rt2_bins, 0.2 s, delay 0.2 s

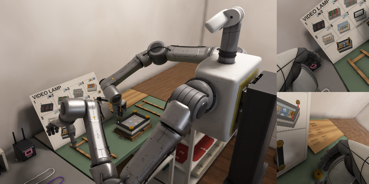R 635 7 32, 1 -1 -100, 37 -93 2, 30, tips 15 27 134, 26 72 136, 7 73 135, -11 44 71. L 541 439 162, 0 -1 -100, -100 0 0, 104, tips 7 24 126, 25 -126 126, 7 -126 127, -11 -127 123. Base. Camera -246 914 830, 56 -70 -45, -78 -63 1

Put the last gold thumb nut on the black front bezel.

0 128 129 127 128 128 128 216 128 131 128 128 125 128 128 126 128 128 128 128 128 128 128 128 128 128 0 128 128 128 128 128 128 128 128 128 128 128 128 128 128 128
